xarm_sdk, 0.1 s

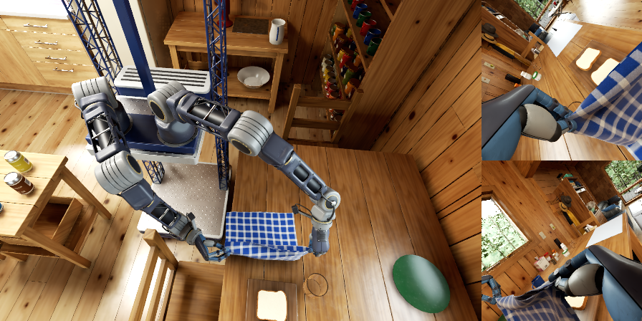R 608 382 226, -11 99 0, 99 11 4, 0, tips 8 38 104, 18 39 104, 2 48 107, -11 38 102. L 576 681 227, 0 0 -100, -99 -11 0, 0, tips 13 -31 104, 18 -44 106, 4 -41 106, -10 -38 102. Camera 866 434 1116, -59 -3 -81, -9 100 2
right.set_servo_cartesian([608.2, 381.7, 226.0, 84.4, -87.8, -168.2])
right.set_gripper_position(0)
right.move_thumb(8.2, 37.8, 103.6)
right.move_index(17.8, 39.0, 104.4)
right.move_middle(2.2, 47.6, 107.2)
right.move_ring(-10.9, 38.1, 101.8)
left.set_servo_cartesian([576.0, 681.0, 226.9, 179.9, 0.0, -83.8])
left.set_gripper_position(0)
left.move_thumb(13.2, -31.1, 104.2)
left.move_index(18.2, -43.6, 105.9)
left.move_middle(3.5, -41.5, 106.1)
left.move_ring(-10.5, -38.0, 102.0)

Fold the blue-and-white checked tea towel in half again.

right.set_servo_cartesian([607.7, 380.4, 222.2, 113.7, -88.4, -197.9])
right.move_thumb(18.9, 76.5, 75.8)
right.move_index(14.8, 16.2, 90.4)
right.move_middle(4.5, 29.3, 97.0)
right.move_ring(-10.8, 37.9, 101.7)
left.set_servo_cartesian([577.6, 680.2, 223.7, 179.8, -0.1, -84.3])
left.move_thumb(19.2, -72.0, 77.7)
left.move_index(14.2, -15.3, 88.9)
left.move_middle(4.6, -26.8, 97.0)
left.move_ring(-10.5, -38.3, 102.3)
